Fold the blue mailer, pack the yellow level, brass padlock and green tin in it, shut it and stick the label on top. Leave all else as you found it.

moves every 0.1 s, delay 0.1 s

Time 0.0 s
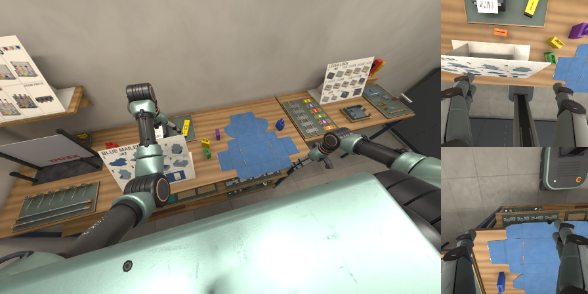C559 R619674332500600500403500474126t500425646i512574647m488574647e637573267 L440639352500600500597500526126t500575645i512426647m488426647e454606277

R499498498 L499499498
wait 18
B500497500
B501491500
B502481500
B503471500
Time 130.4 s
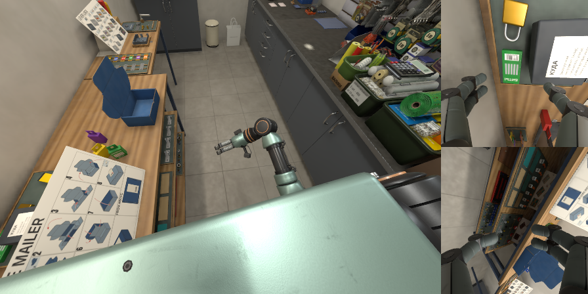C559 R508649338429570497441438448050t500466631i512533632m488533632e573626266 L303639249495597478599507508095t500558646i512446646m488446646e373574218

L499503487t500496500i500504500
L499505487t500500499
L499510486t500498500i500504500m500504500
L500515485t500491500i500505500m500505500
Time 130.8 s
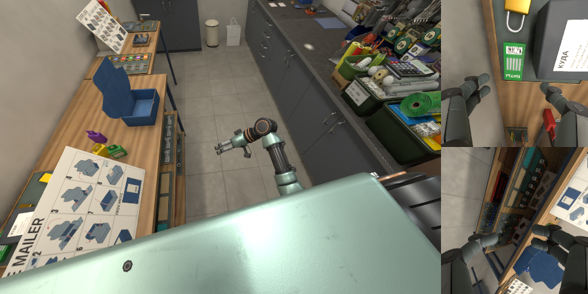C559 R508649338429570497441438448050t500466631i512533632m488533632e573626266 L302641244495597478599507508085t500553646i512451646m488451646e372573215

L500518484t500495500i500505500m500505500
L500515486t500497500
L501507492t500499500m500502500
Lt500498500
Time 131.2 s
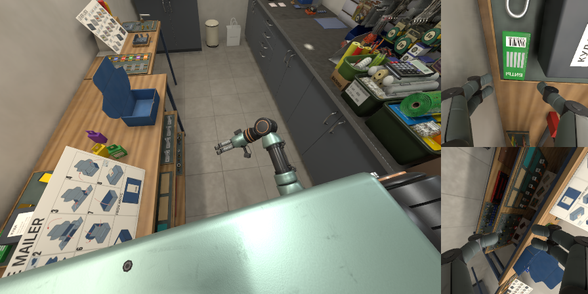C559 R508649338429570497441438448050t500466631i512533632m488533632e573626266 L301648238495597478599507508074t500547646i512456646m488456646e373574214

Lt500501500i500501500m500501500
L501498499t500495500i500506500m500506500
Lt500498500i500501500m500501500
Lt500495500i500503500m500503500
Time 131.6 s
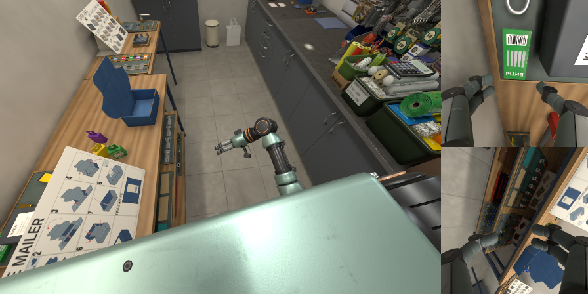C559 R508649338429570497441438448050t500466631i512533632m488533632e573626266 L301649237495597478599507508069t500545646i512459646m488459646e373574213

L502505498t500501500i500498500m500498500
L501517495501500500500t500501500i500498500
L501526494t500501500
L501528496
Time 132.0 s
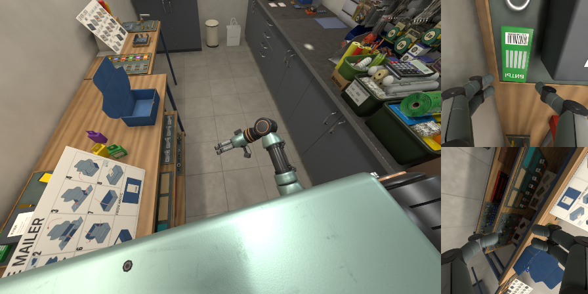C559 R508649338429570497441438448050t500466631i512533632m488533632e572626266 L301654236495598479599507508069t500544646i512458646m488458646e374576215

L501523498
L501518499
L502512499
L502505500
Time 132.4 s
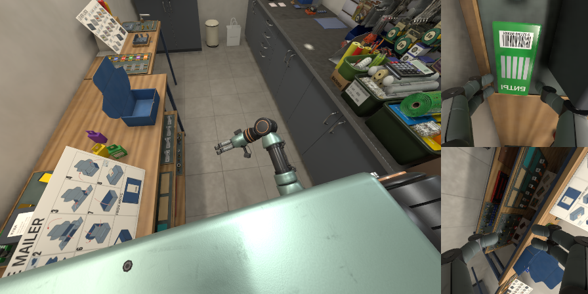C559 R508649338429570497441438448050t500466631i512533632m488533632e573626266 L301663235495598479599507508069t500544646i512458646m488458646e376582222

hold
hold
Lt500495500i500505500m500505500
hold
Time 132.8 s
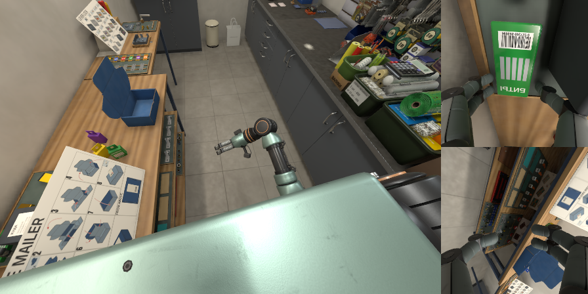C559 R507649338428570497441438448050t500466631i512533632m488533632e572626266 L301664235495598479599507508069t500544645i512457646m488458646e375582224

Lm500505500
L501501499t500495500i500505500m500505500
Lt500495500i500505500m500505500
L500501499t500495500i500505500m500505500
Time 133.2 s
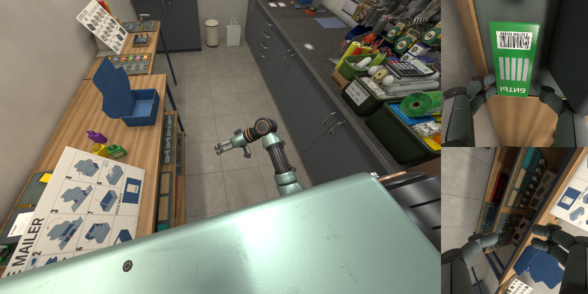C559 R507649338428570497441438448050t500466631i512533632m488533632e572626266 L301664235496598479599506508061t500541645i512463646m488463647e375582224

Lt500495500i500505500m500505500
Lt500495500i500505500m500505500
Lt500495500i500505500m500505500
Lt500495500i500500501m500505500
